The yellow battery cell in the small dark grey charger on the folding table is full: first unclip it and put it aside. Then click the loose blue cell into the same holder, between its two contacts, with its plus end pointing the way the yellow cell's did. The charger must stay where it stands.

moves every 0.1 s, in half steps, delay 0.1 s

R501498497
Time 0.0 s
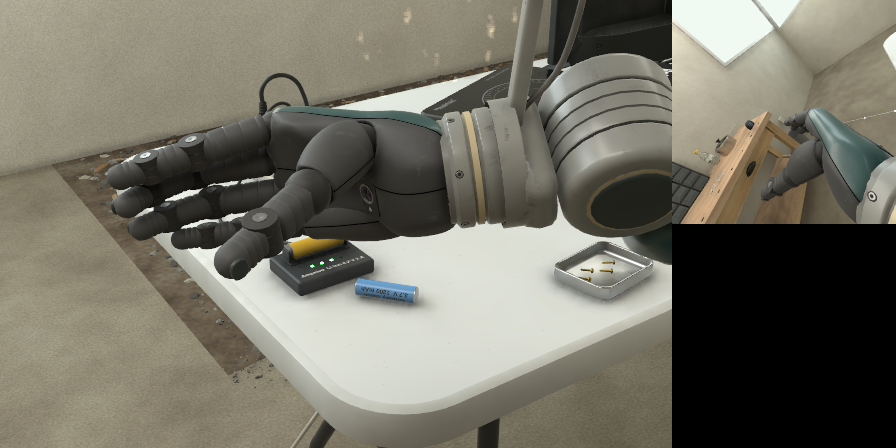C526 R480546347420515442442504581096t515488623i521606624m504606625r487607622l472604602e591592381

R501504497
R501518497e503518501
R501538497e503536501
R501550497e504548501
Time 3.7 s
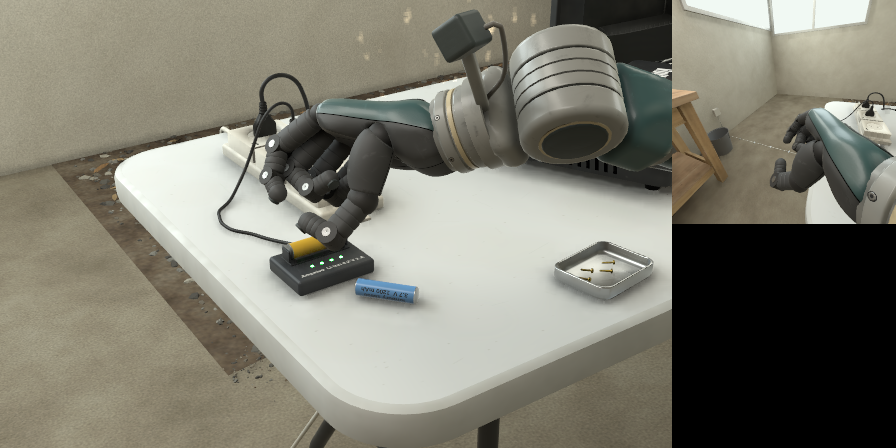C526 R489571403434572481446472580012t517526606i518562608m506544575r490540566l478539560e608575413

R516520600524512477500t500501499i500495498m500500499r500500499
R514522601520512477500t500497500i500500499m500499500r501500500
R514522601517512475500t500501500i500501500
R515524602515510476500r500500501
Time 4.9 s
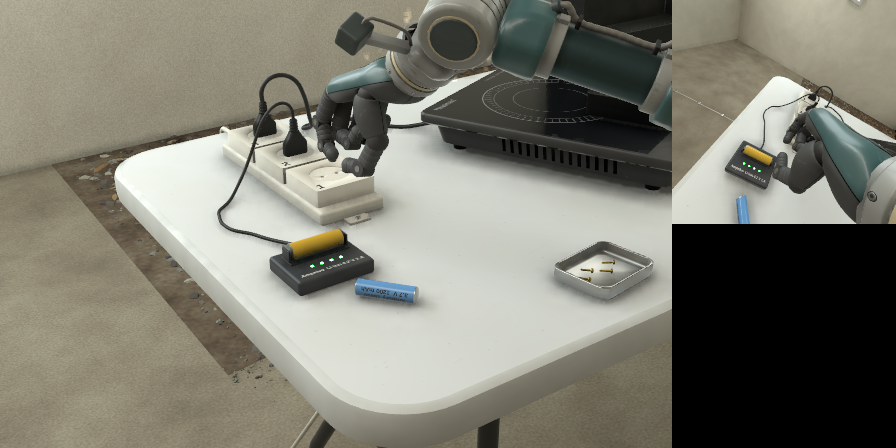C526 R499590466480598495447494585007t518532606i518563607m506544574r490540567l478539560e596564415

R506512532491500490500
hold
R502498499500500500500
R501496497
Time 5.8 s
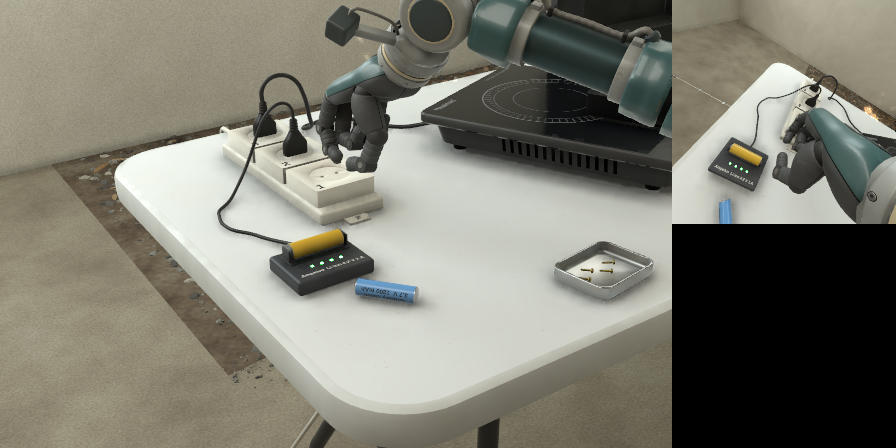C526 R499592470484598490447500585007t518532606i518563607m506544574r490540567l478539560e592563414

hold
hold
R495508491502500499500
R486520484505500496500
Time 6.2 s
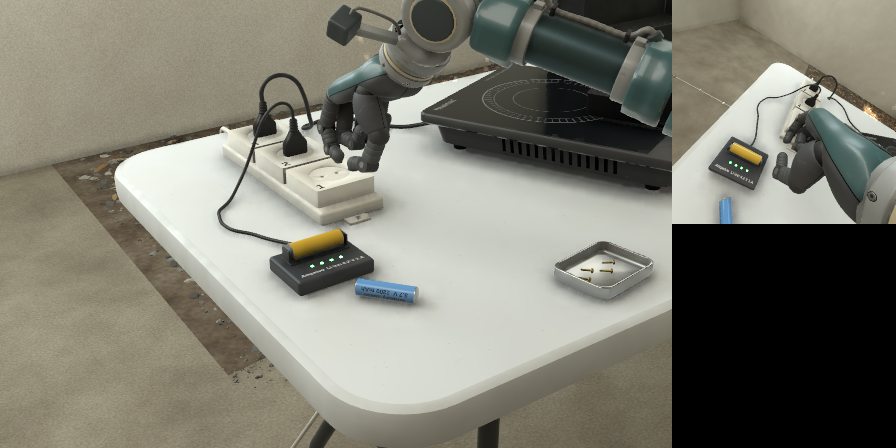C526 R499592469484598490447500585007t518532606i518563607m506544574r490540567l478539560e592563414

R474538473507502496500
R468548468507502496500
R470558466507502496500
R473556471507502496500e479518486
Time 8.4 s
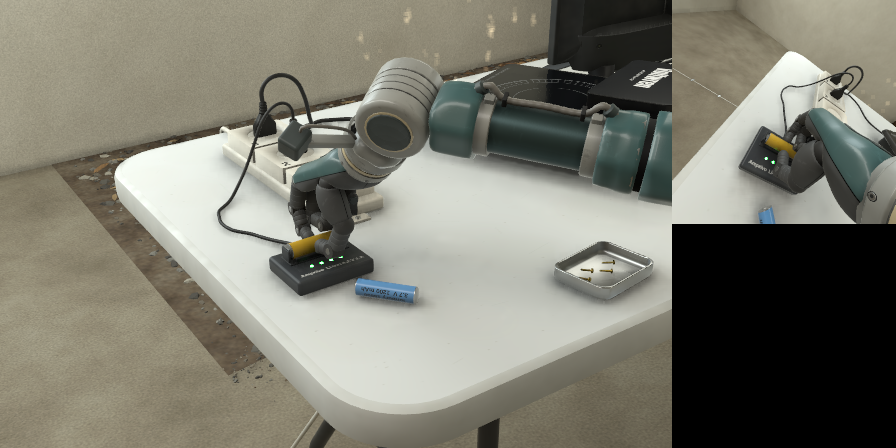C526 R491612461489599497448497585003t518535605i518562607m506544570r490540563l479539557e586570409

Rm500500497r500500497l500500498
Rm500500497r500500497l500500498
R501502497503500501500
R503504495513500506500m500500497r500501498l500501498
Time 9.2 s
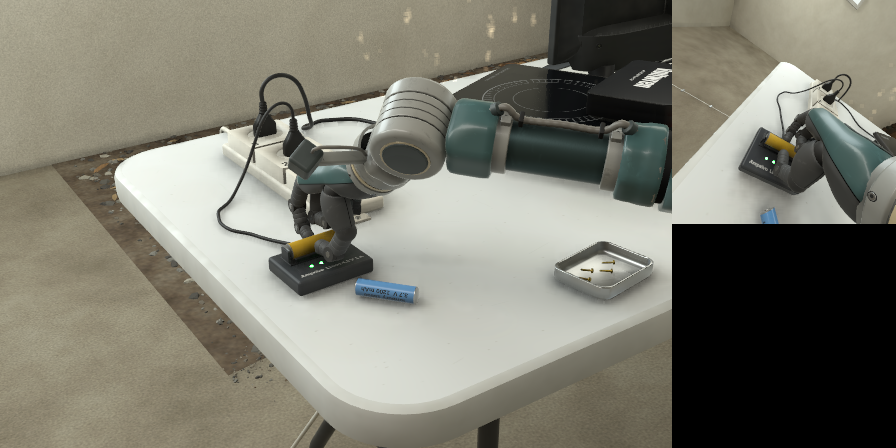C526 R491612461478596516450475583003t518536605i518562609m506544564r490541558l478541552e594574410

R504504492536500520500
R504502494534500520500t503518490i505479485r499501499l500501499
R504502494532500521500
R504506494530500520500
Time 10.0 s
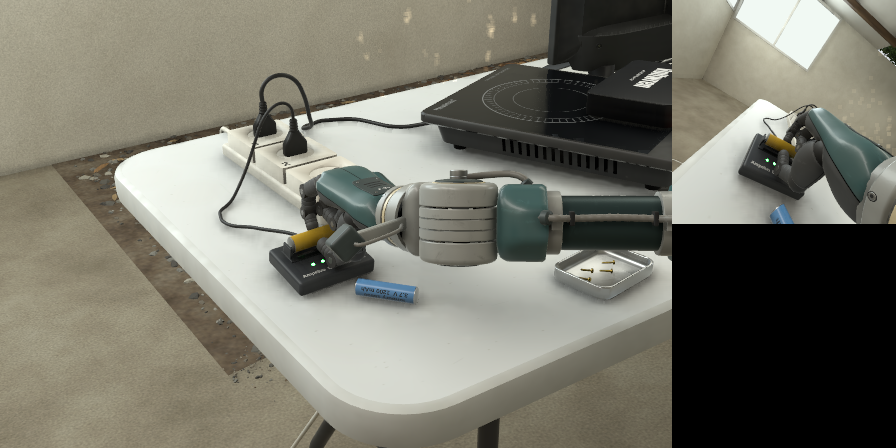C526 R491609461460580545459440569004t517535606i518562608m506545562r490543556l478542551e603581409

R501466502487500492500
R502466499487500494500
hold
Rt502520487
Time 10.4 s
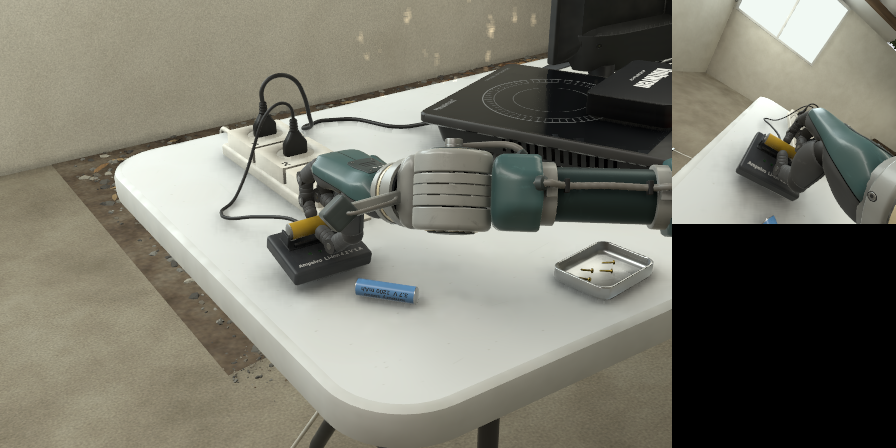C526 R491605461464584539456447573004t518534606i518561608m506545562r490543556l478542551e602577411

hold
hold
R503506497505500503500
R503516497508500506500
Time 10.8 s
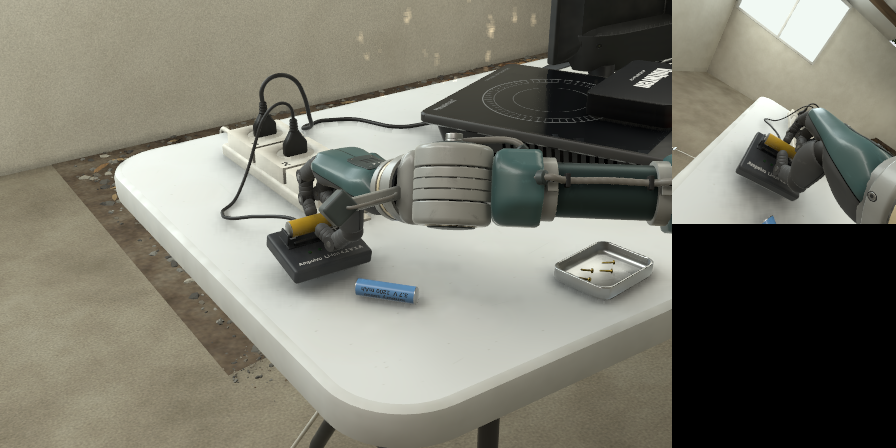C526 R491605462463584540457446572004t518534606i518561608m506545562r490543556l478542551e602577411

R501524496510500505500
R501520497510500505500
R501520496508500504500
R501516497508500506500
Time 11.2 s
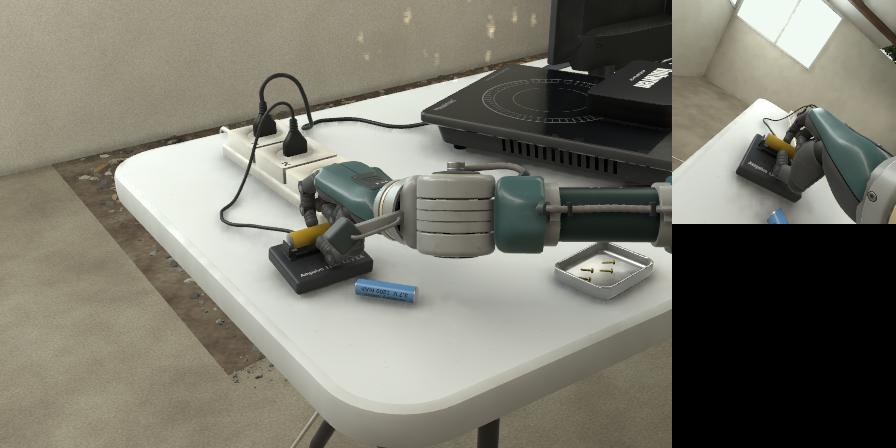C526 R491609462460580546459440568004t518535606i518561608m506545562r490543556l478542551e603581409

R501516497511500507500
R501520497513500508500
R501522497516500510500
R501524497518500509500
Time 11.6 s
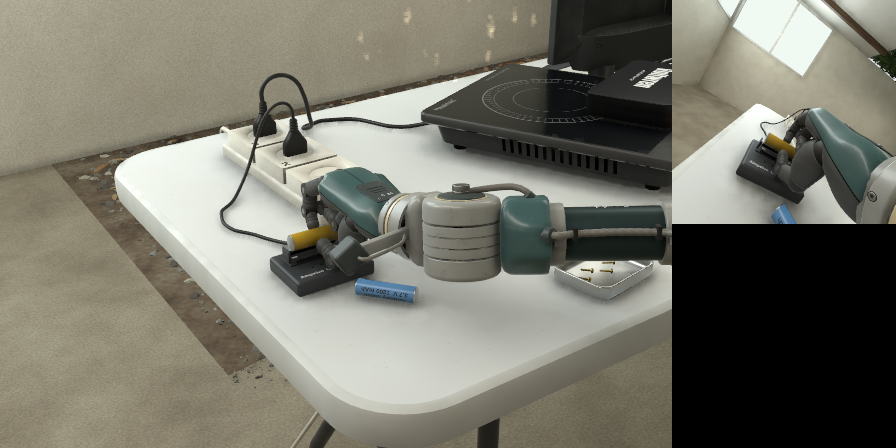C526 R491608461456574551462434564003t518535606i518562608m506545562r490543556l478542551e604583408

R500524500513500506500
R498526501
hold
hold
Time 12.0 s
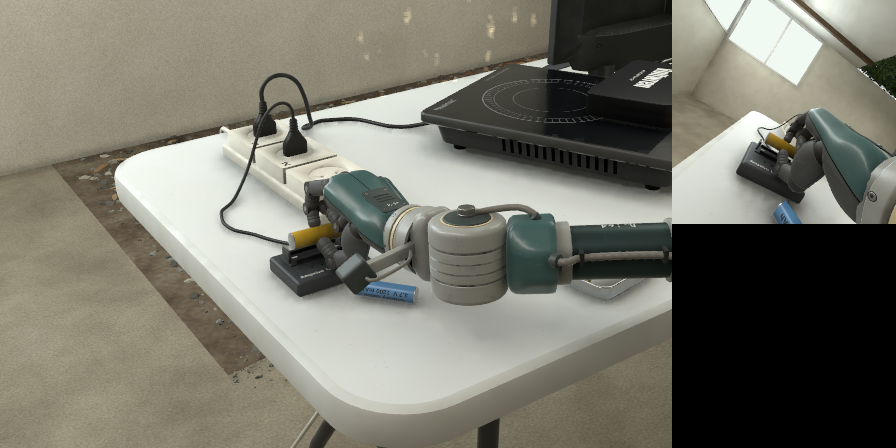C526 R491608461454570555464429560003t518536606i518562608m506545562r490543556l478542551e604585407

R499510503502500499500
R499492503499500498500
R499478503494502496500
R500464500489500493500
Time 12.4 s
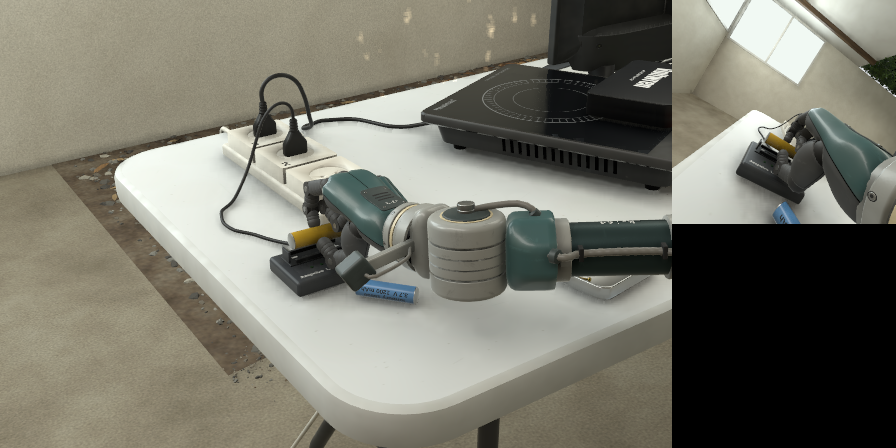C526 R491608462455572553463431562003t518535606i518562608m506545562r490543556l478542551e604583408

R514458497484492489500
R528464497478482484500i504480487
R540476499478474484500
R546484498480470484500
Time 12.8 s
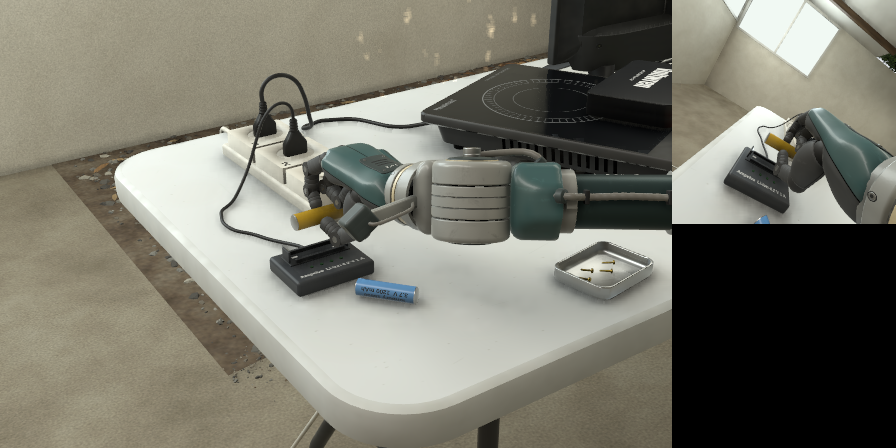C526 R495601461458583538450444566003t518535606i519562608m506545562r490543556l478542551e610573414

R547492497484468484500
R549494496484466484500
R549498496484464484500
R552496498487466485500
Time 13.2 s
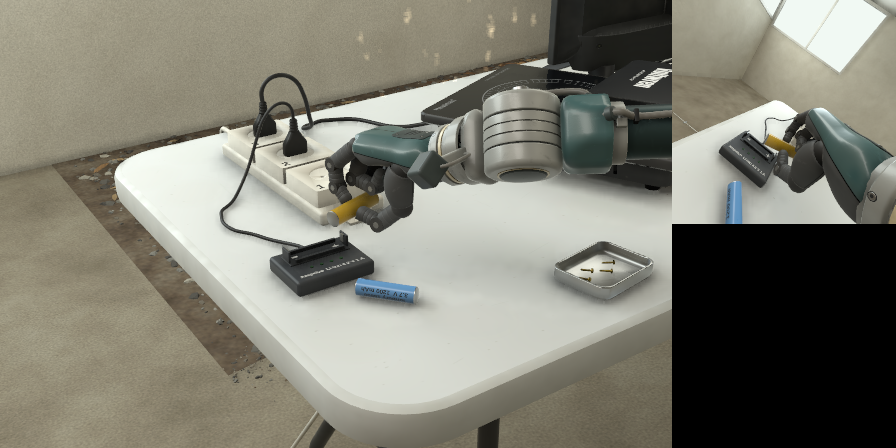C526 R503600460461590521432456559003t518535606i519562608m506545562r490543556l478542551e621558419

R552500498489466485500
R550502498489468485500
R548504499491468484500
R547510495492466482500
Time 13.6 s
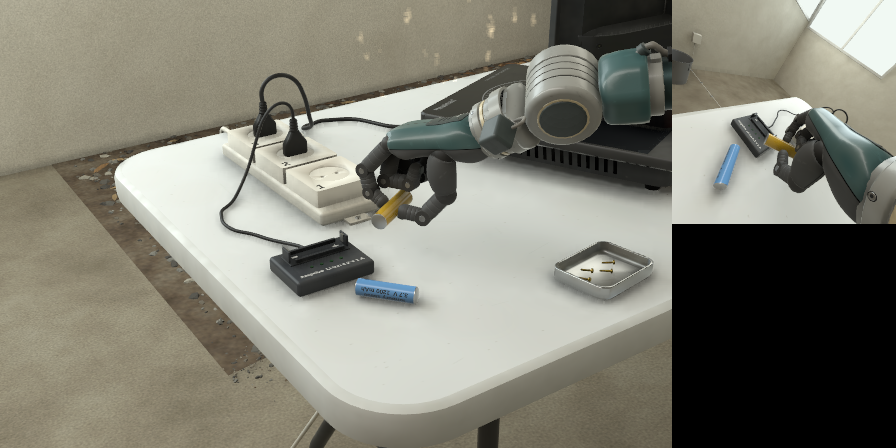C526 R514601460468594506416469545003t518535606i519562608m506545562r490543556l478542551e627548420

R544516494491466480500
R542524492491466478500
R537540492492470475500
R534554493493474473500
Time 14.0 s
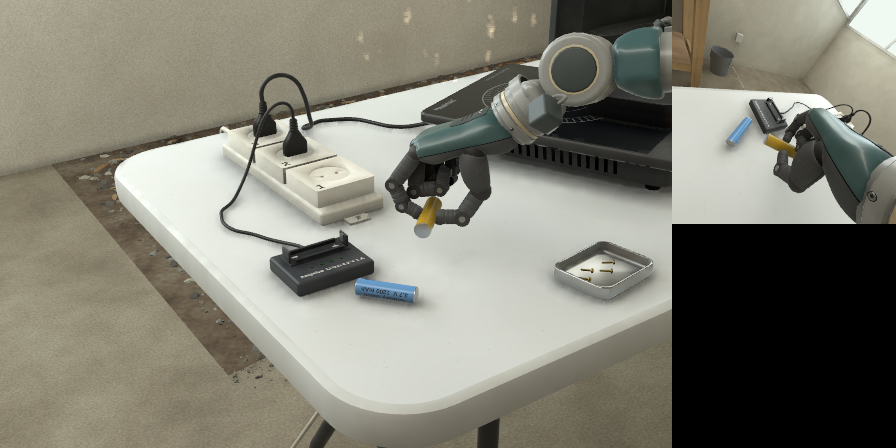C526 R523605460482598494405484525003t518535606i519562608m506545562r490543556l478542551e627549420

R522556497494482477500
R512548498496490482500
R505532496499496490500
R503516497t502516490i502483490
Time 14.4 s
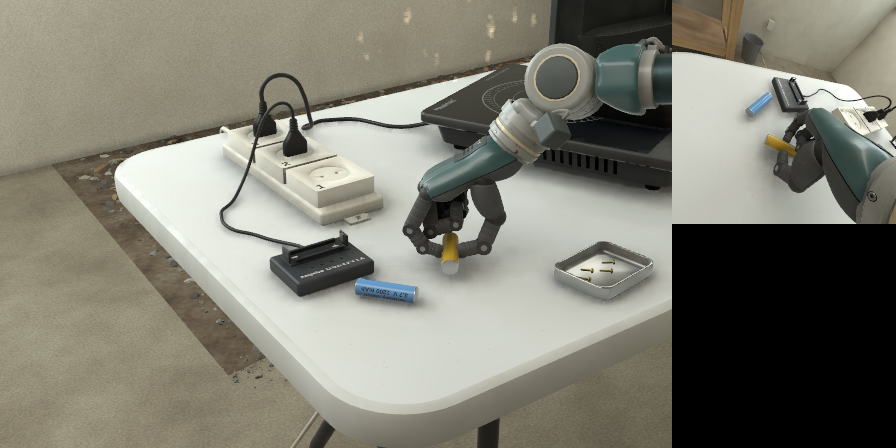C526 R527616459497599489401499515003t518535606i519562608m506545562r490543556l478542551e621555420

R501506497t501507497i501493497
R501506497t500499500i499500500
Ri499501500
Rt500498500i500502500
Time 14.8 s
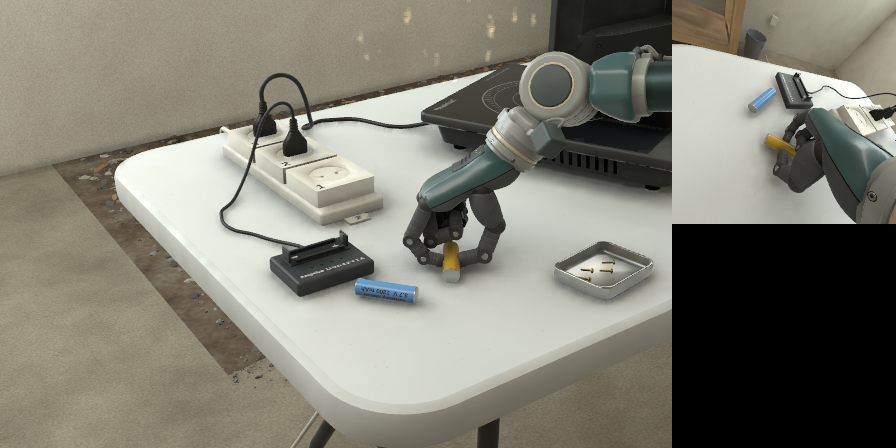C526 R527617459498599489401499515005t518534606i519563608m506545562r490543556l478542551e621555420

Rt500497501i500503500
Rt500494502i500505500m500500501r500500501l500500501
Rt499493501i499505500m500499505r500500503l500498504
Ri498503500m500498507r500497505l501497504
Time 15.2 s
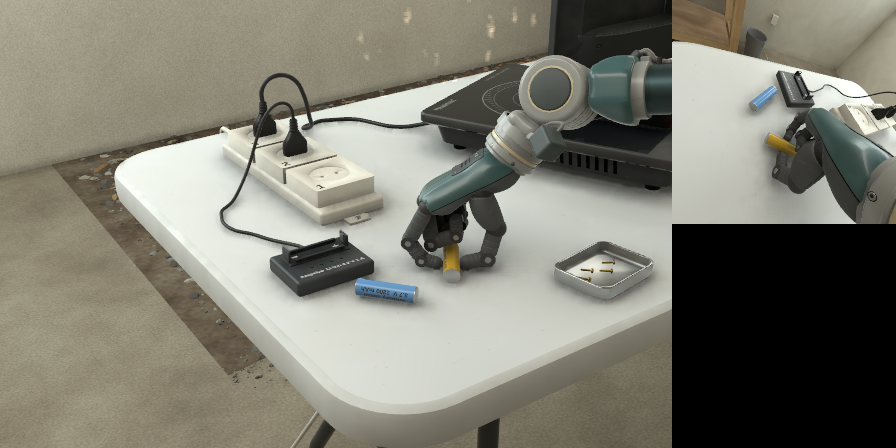C526 R528618459498599489401500515013t518528607i519568608m506545564r490542557l478542552e621556420

Rt499496500i499500500m500498508r500498506l501499503
Rt499499500i499499500m500500506r500499503l501498503
Rm500501504r500500502l501498503
Rt500501500m500500503r500500502l501499503
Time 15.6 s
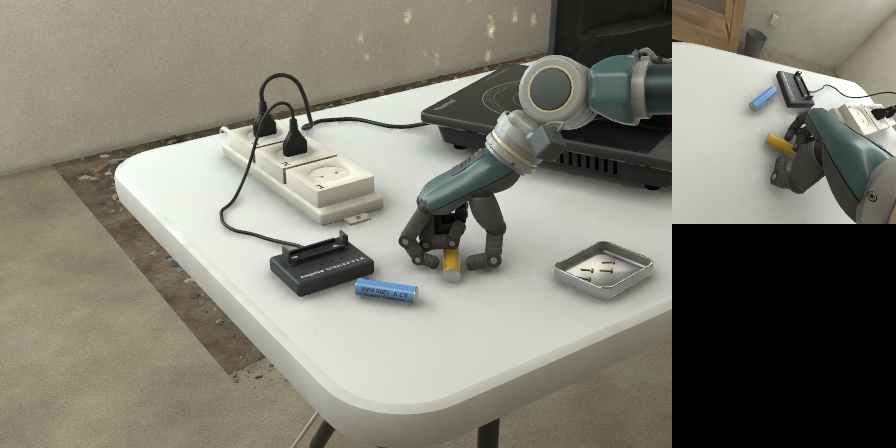C526 R528618459498599490401500515015t517525607i517568608m506543572r490540562l479539556e621555420

Rm500500503r500500502
Rr500500502
Rr500500502l500500501
Rm499501503
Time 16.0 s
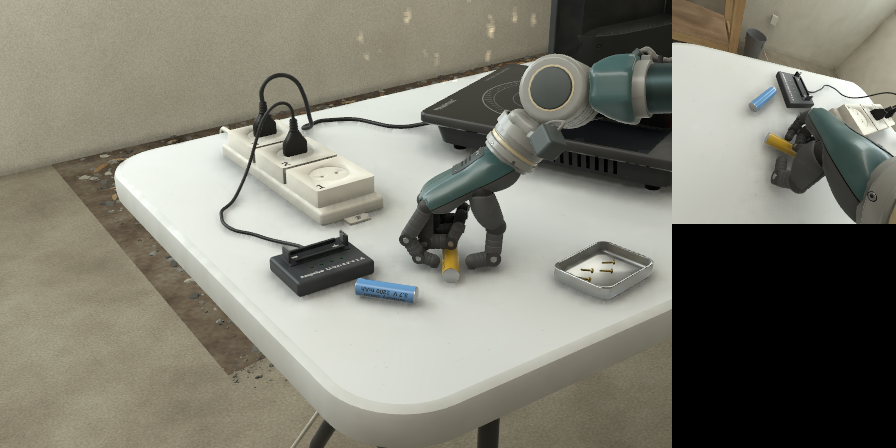C526 R528617459498599490401500515014t517526607i517568608m506543573r490540565l479538558e621555420

R501494497l500501501
R501482497
R499462496501494497500
R491440492505482496500m500500499
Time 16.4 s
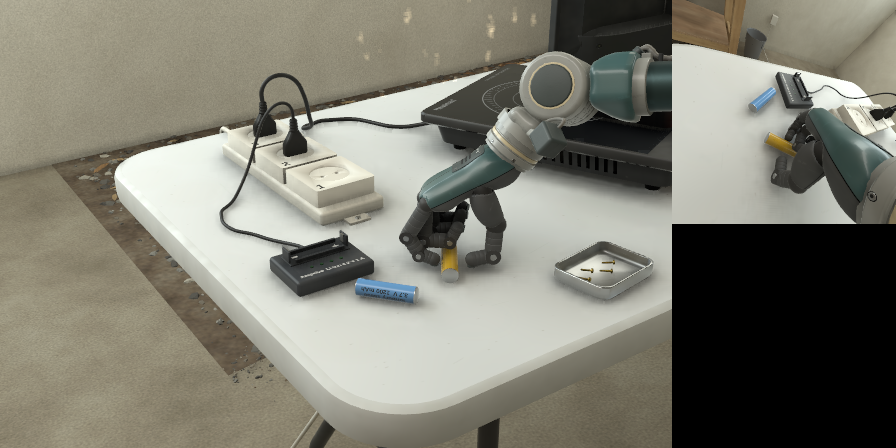C526 R528614459499599490401500514015t517526607i517568608m506544576r490540566l479539559e621554420

R483434487507470496500e466500501
R478450484508464493500e451506499
R476470485508462493500e444510497
R477482487508462493500
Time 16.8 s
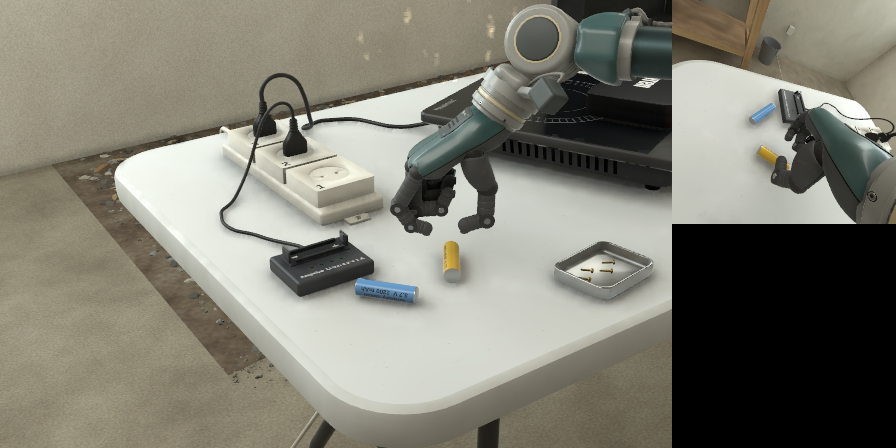C526 R523604457505600495401504491015t517526607i517568608m506544575r490540566l479539560e614555420

R479486486508460493500
R480488484511460494500
R480490484511460496500
R480492484511462496500
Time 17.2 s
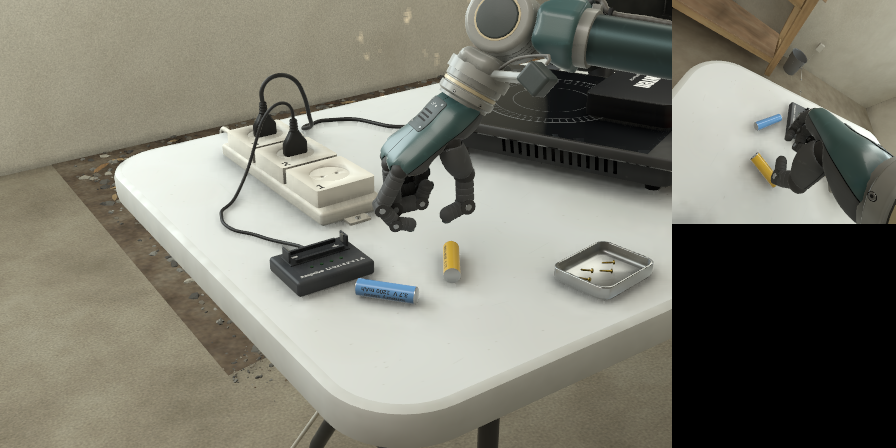C526 R520603455509600503406509467014t517526607i517568608m506544575r490540566l479539560e603556418

R479494486511462496500
R478496484511462496500
R480498484510460499500
R482498483510460499500
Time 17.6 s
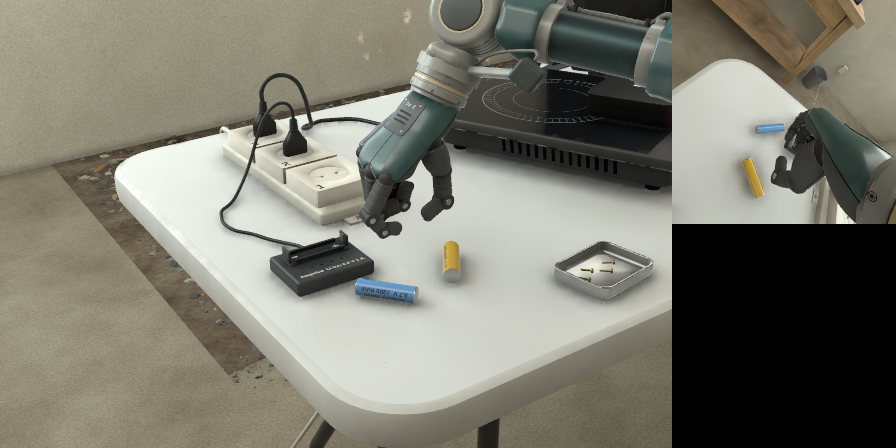C526 R515602453509599512418514444014t517526607i517568608m506544575r490540566l479539560e594556416

R480498485511460501500
R480496484513462500500
R482498483511462501500
R482498483511462503500
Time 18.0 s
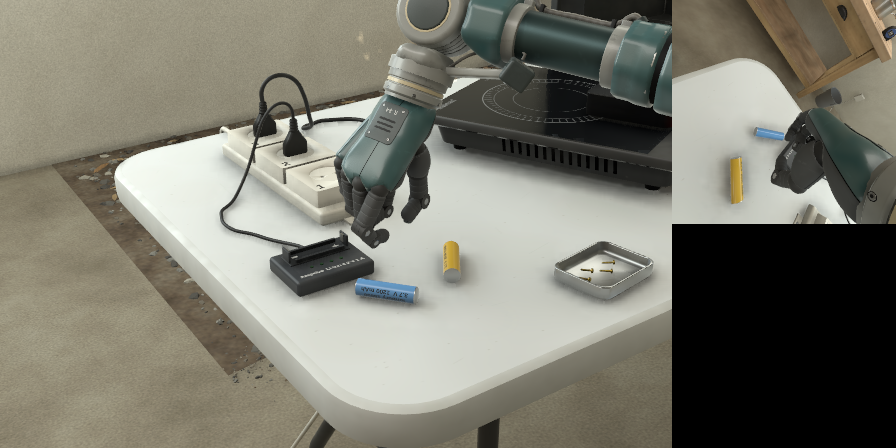C526 R510602450504597522437520425014t517526607i517568608m506544575r490540566l479539560e586555414

R482502485511460503500
R482502485511460503500
R482506485509464503500
R487510487508470504500
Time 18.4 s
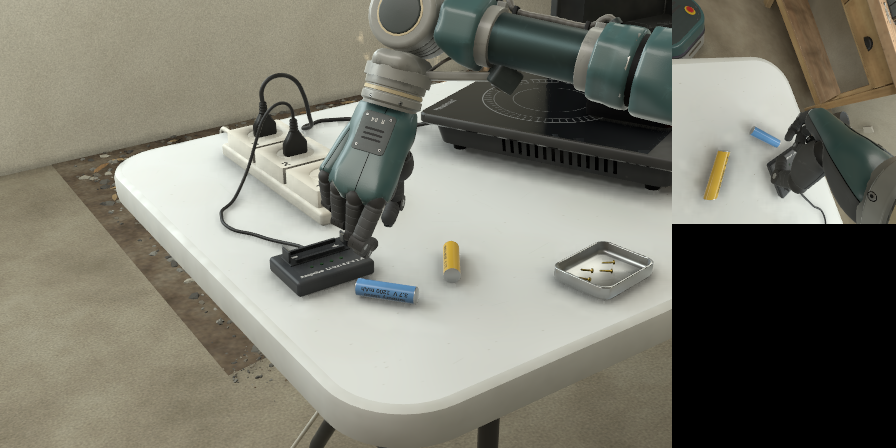C526 R506602448495596529459525412014t517526607i517568608m506544575r490540566l479539560e581555411

R492510490505480503500
R497504492503490501500
R501500496
hold
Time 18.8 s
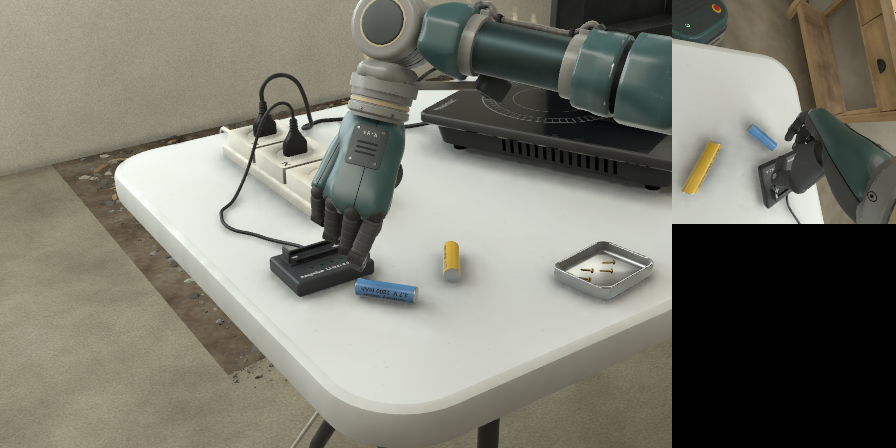C526 R504604447490595531470527408014t517526607i517568608m506544575r490540566l479539560e579555410

hold
R508510491500502500500
R513524487
R520542483497504499500e523520507
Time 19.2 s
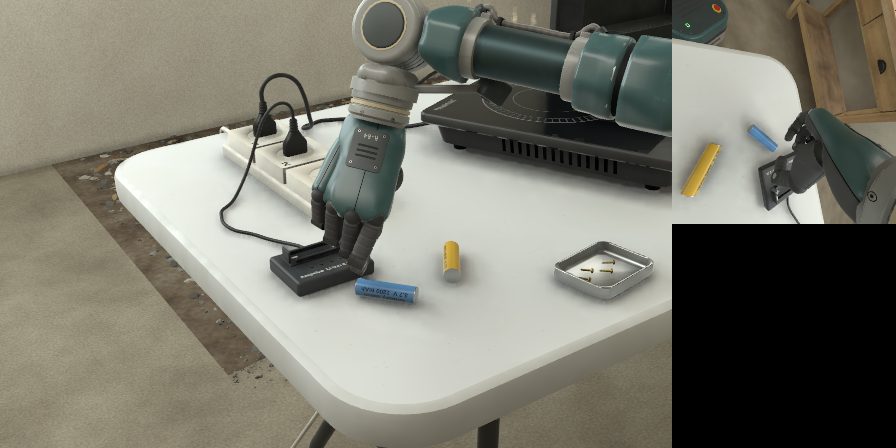C526 R505607446491595531469527409014t517526607i517568608m506544575r490540566l479539560e581557411

R517552482497504499500e522522503
R514548485499504498500
R508536491
R503520495
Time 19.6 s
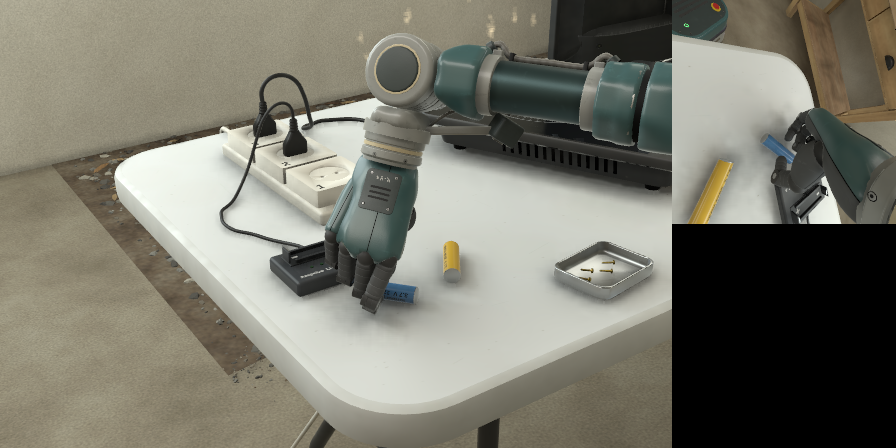C526 R507616444492595530467526409014t517526607i517568608m506544575r490540566l479539560e585561412

R503514497
hold
R504508499
Rt500505500i500497502
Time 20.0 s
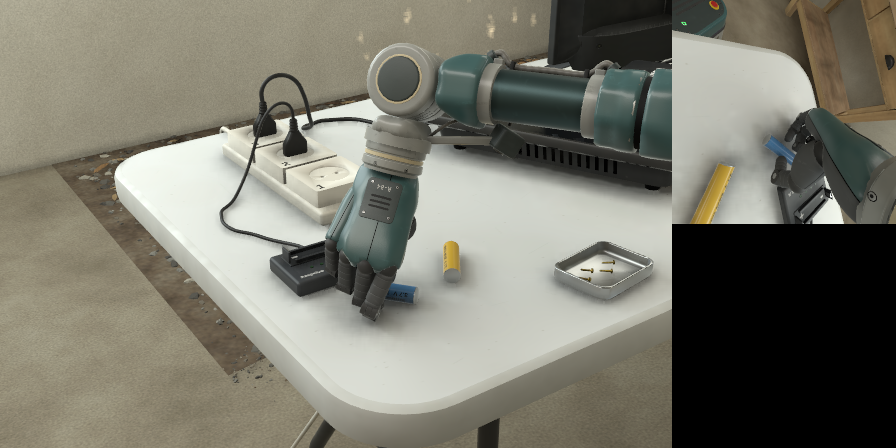C526 R507617443492595530467525409014t517526607i518566606m506543574r490540566l479539560e585561411

hold
Rt501500500i500496501
Rt500497500i500496501
Ri500496501
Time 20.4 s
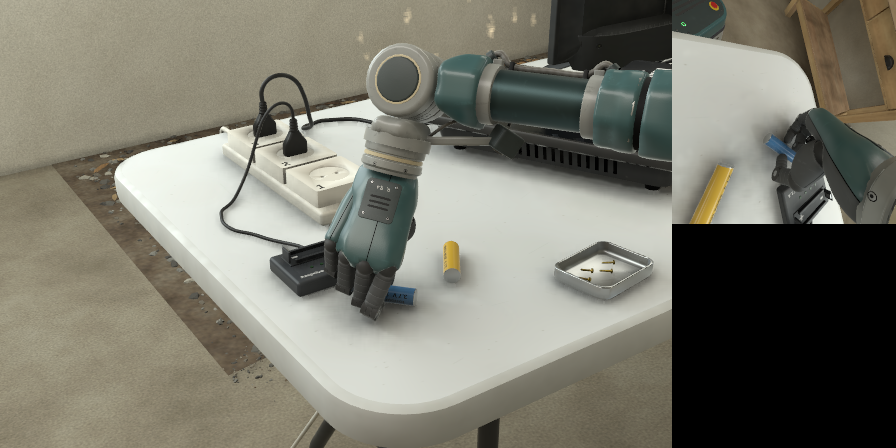C526 R507617443492595529467525409010t517528607i518563607m506543574r490540566l479539560e585561411

Ri500496501
Ri500496501
Ri500496501
Ri500495500
